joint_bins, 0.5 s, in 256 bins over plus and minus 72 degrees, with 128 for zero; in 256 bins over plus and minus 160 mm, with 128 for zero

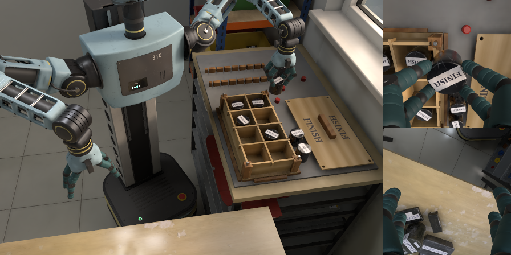R joints -4 122 13 126 -60 78 127, 363 -304 206, 0 0 -100, 0 100 0, 112, tips 19 -66 131, 19 66 131, -19 66 131, -19 -66 131. L joints 48 127 -51 125 -69 79 71, 273 473 175, -1 1 -100, 39 92 0, 35, tips 19 25 130, 19 -26 131, -19 -24 131, -19 24 131. Torso joints 643. Base. Camera 956 -366 980, -58 38 -72, 53 85 2

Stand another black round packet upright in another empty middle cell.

128 128 128 128 128 128 128 255 128 128 128 128 128 128 128 128 128 128 128 128 107 93 158 132 113 139 166 46 128 128 128 128 128 128 128 128 128 128 128 128 128 128 128 128
